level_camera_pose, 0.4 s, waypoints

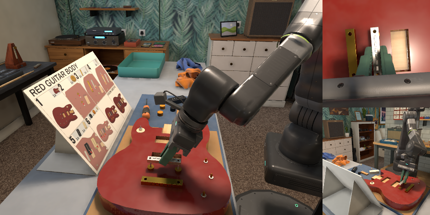R 9 372 428, -45 89 6, 12 0 99, 13. Camera 471, 0 47 88, 100 0 0
R502593357455589506512500599013

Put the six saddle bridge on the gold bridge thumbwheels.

R502596357456589506512499599000
